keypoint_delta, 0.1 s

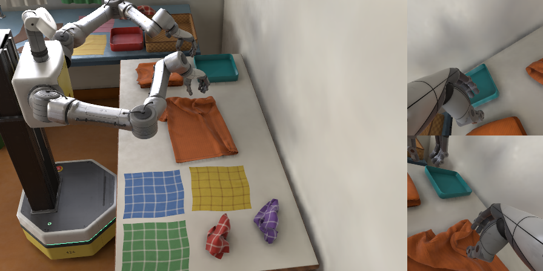R -15 1168 1585, 0 100 0, 82 0 57, 40, tips 14 23 134, 25 79 135, 6 79 136, -11 79 132. L -66 1134 1843, 0 100 0, -96 0 -28, 40, tips 14 -23 134, 25 -79 135, 6 -79 135, -11 -79 131. Base. Camera 1288, 1 68 74, 100 -2 0

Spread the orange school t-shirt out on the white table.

R499522515504500500494500498t500501500i500500500r500499500 L500500500500500500500500500t499501500i500500500m500500500 B500500500
